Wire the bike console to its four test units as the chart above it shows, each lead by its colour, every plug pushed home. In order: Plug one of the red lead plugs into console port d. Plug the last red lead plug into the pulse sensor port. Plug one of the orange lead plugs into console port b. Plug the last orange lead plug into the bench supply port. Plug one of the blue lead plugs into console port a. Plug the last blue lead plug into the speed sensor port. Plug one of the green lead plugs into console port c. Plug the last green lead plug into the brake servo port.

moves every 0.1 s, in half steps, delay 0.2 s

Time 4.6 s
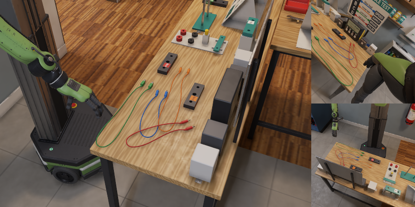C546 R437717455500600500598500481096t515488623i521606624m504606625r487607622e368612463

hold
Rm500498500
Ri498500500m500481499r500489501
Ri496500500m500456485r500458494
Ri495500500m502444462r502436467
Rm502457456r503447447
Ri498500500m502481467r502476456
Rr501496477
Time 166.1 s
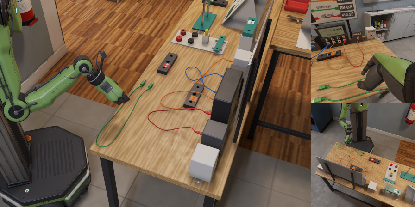C546 R471743501535580549567515427011t515528625i515565626m506543574r490540566e372726468

R522518565499472478500
R522516565497474478500
R520514563497474476500
R517516562497478476500
R513522550498484482500
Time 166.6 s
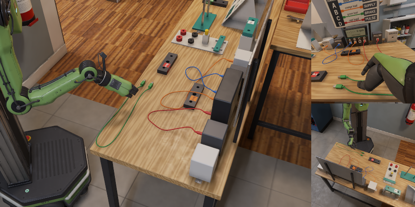C546 R477747518537574556584499446011t515528625i515565626m506543574r490540566e369729481

R510526539497490488500
R507524523499494494500
R504520511
R501512504
R500506502
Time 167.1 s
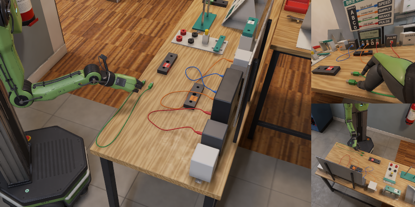C546 R480753527539571558588490454011t515528625i515565626m506543574r490540566e369730489

hold
hold
hold
R507510515500498498500
R514520528499496496500
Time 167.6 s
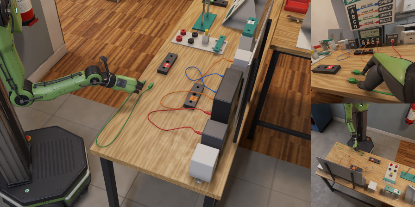C546 R480754527538571559588490454011t515528625i515565626m506543574r490540566e369730489

R517522533499496496500
R516518529500496498500
R511514524500496498500
R508510517
R502506508
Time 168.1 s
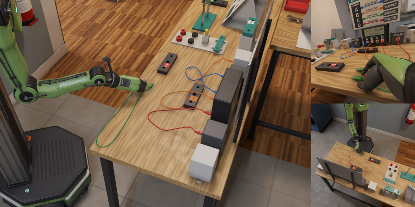C546 R484759534538571560590487458011t516528625i515565626m506543574r490540566e372730495

Rt499500500
hold
Rt499505500i500495500
hold
Ri501494500
Rt499505500i501494500
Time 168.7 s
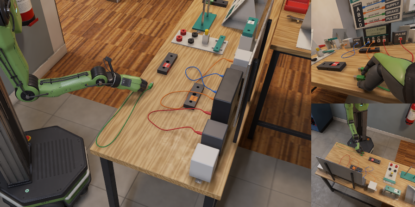C546 R484759535538571560590488458007t516531625i515563626m506543574r490540566e373730496

Ri501494500
Rt499504498i500495498
Rt500513495i502486494m500500498r500500498
Rt501521491i504480490m500500497r500500497
Rt500514495i502488495
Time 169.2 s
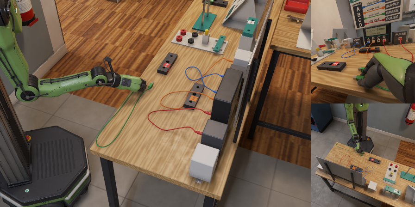C546 R484759535538571560590488458002t516534625i516558626m506543574r490540566e373730496

Rt500510497i500491497m500500497r500500497
Rm500500497r500500497
Rt502509497m500500497
Rm500500497r500500497
R500496502t502511497i502488496m500500497
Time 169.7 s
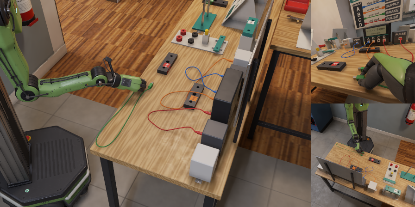C546 R484759535538571560590488458001t516535624i516558625m506544569r490540561e373730496

R500488502t502512496i502487495m500500497r500501497
R500474502m500500497
R502462500m500500497r500501498
R504456499r500501498
R507458496498500498500i502488496m500501498
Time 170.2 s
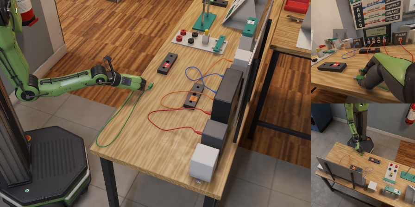C546 R484756535538571560590488458001t516534624i516557625m506544565r490541558e373730496

R519458484492498500500
R540456465482498500500r500501500
R555454449476498501500
R559454440474500502500
R556456437474500502500
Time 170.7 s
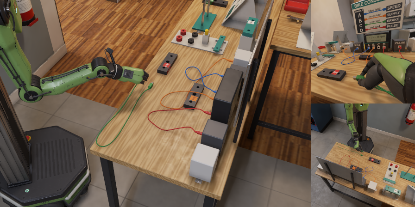C546 R491744528537577552590483460001t516535624i517557625m506545563r490543556e382728492

R554454435474502502500
R549452434476502501500
R547450433476504501500
R540452436478504501500
R532458448484504501500
